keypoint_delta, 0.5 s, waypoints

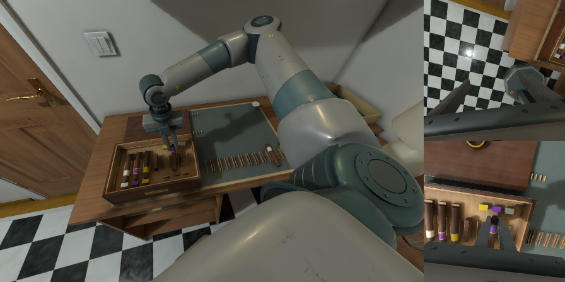R -159 501 380, 0 100 0, 98 0 21, 18. L -556 328 42, 0 100 0, 80 0 60, 128. Base. Head -37 50. Camera 1430, 0 77 64, 100 0 0

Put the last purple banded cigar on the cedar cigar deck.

R501499500505500502496500499 L500500500499501500499500500 B500500500 E501500
